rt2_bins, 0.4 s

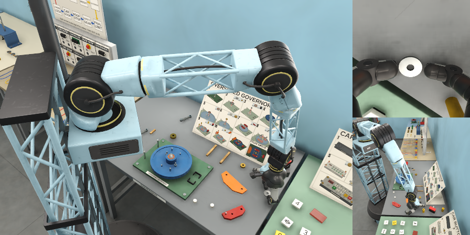R 710 -55 4, 0 -1 -100, 19 98 -1, 34, tips 0 -30 158, 30 124 157, 0 27 160, -30 124 157. Base. Camera 132 -741 1151, 17 73 -66, 97 -22 0

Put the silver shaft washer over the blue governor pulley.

0 128 128 128 128 128 128 215 128 132 128 128 128 128 128 124 128 128 128 128 128 128 128
